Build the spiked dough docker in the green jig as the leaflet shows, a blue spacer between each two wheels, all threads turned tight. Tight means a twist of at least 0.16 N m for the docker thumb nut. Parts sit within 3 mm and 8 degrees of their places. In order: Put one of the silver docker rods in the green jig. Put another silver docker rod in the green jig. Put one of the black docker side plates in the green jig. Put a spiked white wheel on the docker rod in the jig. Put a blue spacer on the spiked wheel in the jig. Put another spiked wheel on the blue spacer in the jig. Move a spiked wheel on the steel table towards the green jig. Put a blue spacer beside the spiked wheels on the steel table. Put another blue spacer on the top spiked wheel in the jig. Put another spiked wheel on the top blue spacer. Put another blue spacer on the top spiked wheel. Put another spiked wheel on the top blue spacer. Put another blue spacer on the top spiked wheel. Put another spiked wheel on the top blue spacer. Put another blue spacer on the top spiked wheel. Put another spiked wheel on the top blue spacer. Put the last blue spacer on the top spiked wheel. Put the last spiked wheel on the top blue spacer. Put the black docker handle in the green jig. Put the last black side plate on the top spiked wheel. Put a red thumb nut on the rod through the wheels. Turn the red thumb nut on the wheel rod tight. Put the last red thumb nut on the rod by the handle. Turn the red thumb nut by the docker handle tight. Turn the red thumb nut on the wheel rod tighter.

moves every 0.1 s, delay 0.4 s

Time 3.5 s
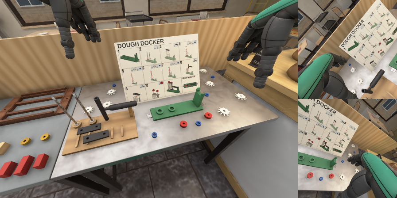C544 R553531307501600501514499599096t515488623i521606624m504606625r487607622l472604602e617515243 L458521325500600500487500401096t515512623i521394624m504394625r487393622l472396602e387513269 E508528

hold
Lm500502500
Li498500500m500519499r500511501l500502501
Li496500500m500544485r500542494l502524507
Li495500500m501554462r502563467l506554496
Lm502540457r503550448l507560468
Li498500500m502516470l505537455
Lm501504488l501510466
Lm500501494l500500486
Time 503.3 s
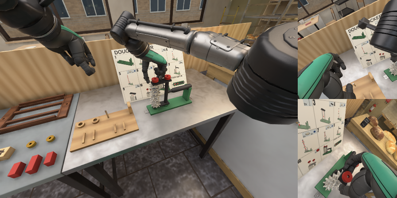C540 R503558356501600501581499558042t515518624i524575625m506575625r490540565l479539559e543517281 L455535331524597509535500406025t516481606i516425608m507456574r490460566l479460559e382521266 E510524

R500499499500481500500
R500499500500481500500
R500500500500480500500
R500500500500480501500
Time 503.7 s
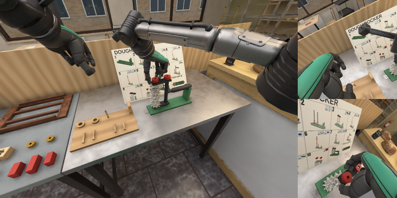C540 R503558356500600501561499579042t515518624i524575625m506575625r490540566l479539559e554516281 L455535331524597509535500406025t516481606i516425608m507456574r490460566l479460559e382521266 E510524

R501499500500480501500
R501499500500480500500e518500497
R500500500500481500500
R500500499500481500500
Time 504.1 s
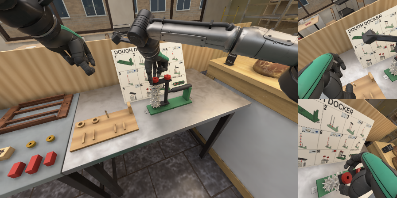C540 R503557356500600501535499594042t515518624i524575625m506575625r490540566l479539559e563517281 L455535331524597509535500406025t516481606i516425608m507456574r490460566l479460559e382521266 E510524

R500500499500480501500
R500499500500480501500
R500499500500480500500
R500499500500480500500
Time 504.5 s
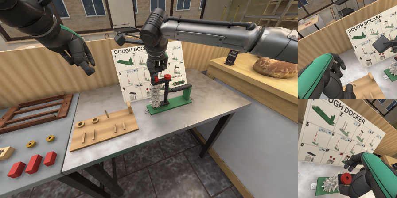C540 R503557356501600500507499600042t515518624i524575625m506575625r490540566l479539559e570517280 L455535331524597509535500406025t516481606i516425608m507456574r490460566l479460559e382521266 E510524

R500499500500481501500
R501500500500481501500e508504498
R501500500500480500500
R500499500500480500500
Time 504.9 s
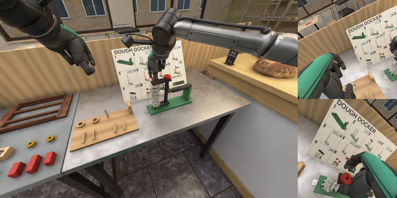C540 R503557356501600500477500597042t515518624i524575625m506575625r490540566l479539559e575521279 L455535331524597509535500406025t516481606i516425608m507456574r490460566l479460559e382521266 E510524

R500500500500481500500
R500500500500481501500
R501499500500480501500
R500499500500480500500
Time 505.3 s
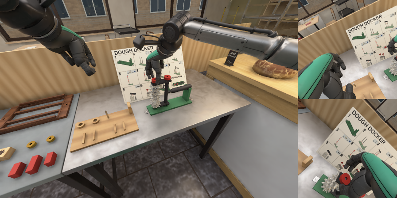C540 R503558356500600500451500587042t515518624i524575625m506575625r490540566l479539559e577524279 L455535331524597509535500406025t516481606i516425608m507456574r490460566l479460559e382521266 E510524

R500500499501480500500
R500500499501480500500
R500500500500481500500
R500499500500482500500
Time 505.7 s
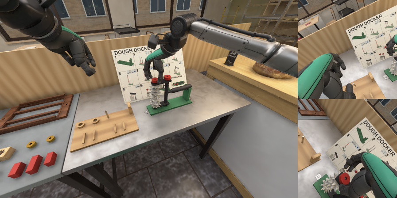C540 R503558356500600500428500569042t515518624i524575625m506575625r490540566l479539559e576528280 L455535331524597509535500406025t516481606i516425608m507456574r490460566l479460559e382521266 E510524

R500499500500485500500
R500500500500490500500
R500500500500494500500
R500500499500496500500
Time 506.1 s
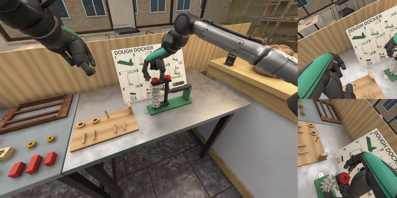C540 R503558356500600500411500546042t515518624i524575625m506575625r490540566l479539559e572530281 L455535331524597509535500407025t516481606i516425608m507456574r490460566l479460559e382521266 E510524

R500499500500497500500
R500499500500497500500
R500499500500497500500
R500500499500497500500
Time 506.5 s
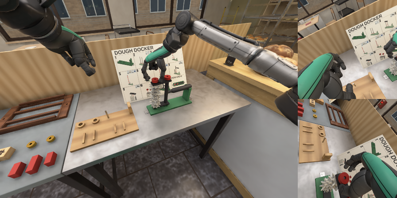C540 R503558356500600500407500536042t515518624i524575625m506575625r490540566l479539559e570531282 L455535331524597509535500406025t516481606i516425608m507456574r490460566l479460559e382521266 E510524

hold
hold
R502499499t500501500i500499500m500499500
R503499498t500506500i500494500m500493500
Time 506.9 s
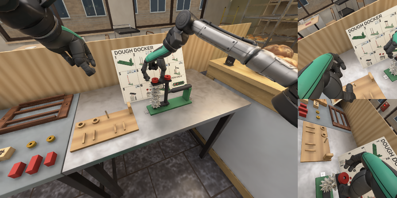C540 R503558356500600500405500531042t515518624i524575625m506575625r490540566l479539559e568531282 L455535331524597509535500406025t516481606i516425608m507456574r490460566l479460559e382521266 E510524

Rt500512500i500488500m500488500
Rt500511500i500488500m500488500
Rt500510500i500489500m500490500
Rt500501500i499499500m500500499
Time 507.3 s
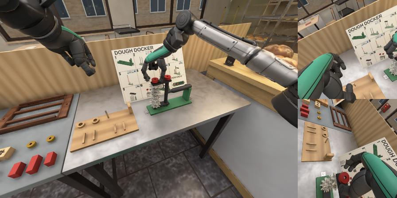C540 R504558356500600500405500531038t515520624i524573625m506573625r490540566l479539559e569531282 L455535331524597509535500406025t516481606i516425608m507456574r490460566l479460559e382521266 E510524

Rt502513496i498495498m500496497r500500498l500500499
Rt503525491i498490496m500491495r500500497l501500497
Rt504531487i498485494m500486494r500500497
Rt503529488i498484494r500500497l501501497
